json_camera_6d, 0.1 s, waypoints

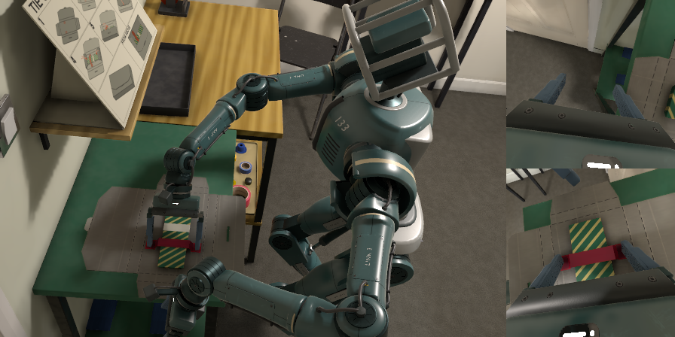R -199 187 1159, -9 99 14, -99 -9 -6, 108. L -194 343 1011, -51 64 57, -1 -67 74, 87. Base. Camera 989, 10 -70 -71
{"right": {"position": [-0.199, 0.187, 1.159], "rotation": [0.050, 0.146, -0.988, -0.994, -0.085, -0.063], "gripper": 0.108}, "left": {"position": [-0.194, 0.343, 1.011], "rotation": [-0.863, -0.370, -0.345, -0.010, -0.670, 0.743], "gripper": 0.087}, "base": [0.000, 0.000, 0.000]}

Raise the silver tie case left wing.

{"right": {"position": [-0.200, 0.197, 1.169], "rotation": [0.054, 0.153, -0.987, -0.994, -0.084, -0.067], "gripper": 0.108}, "left": {"position": [-0.195, 0.346, 1.015], "rotation": [-0.856, -0.378, -0.353, -0.007, -0.673, 0.739], "gripper": 0.087}, "base": [0.000, 0.000, 0.000]}
